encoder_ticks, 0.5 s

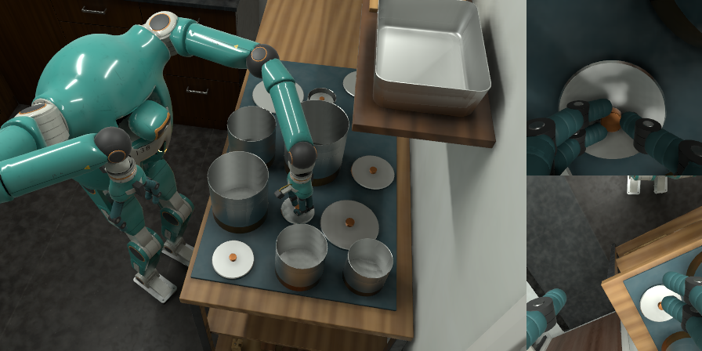R joints 126 89 -91 123 118 -91 -32, 353 -258 1114, 0 0 -100, 0 100 0, 82, tips 0 -50 146, 12 49 147, -12 49 147. L joints 102 33 -101 57 109 -71 16, 592 105 878, 0 0 -100, -90 43 0, 8, tips 0 13 145, 12 -10 146, -12 -13 146. Torso joints 471. Base. Camera 936 -615 2051, -33 51 -79, 84 54 0
3479,3061,1015,3442,3395,1015,1682,82,0,-50,146,12,49,147,-12,49,147,3211,2418,904,2698,3292,1240,2233,8,0,13,145,12,-10,146,-12,-13,146,471,0,0,2048

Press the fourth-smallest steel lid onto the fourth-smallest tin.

3479,3061,1015,3443,3395,1015,1682,83,0,-51,146,12,49,147,-12,49,147,3223,2428,911,2709,3294,1227,2236,0,0,-6,135,12,5,140,-12,4,139,471,0,0,2048
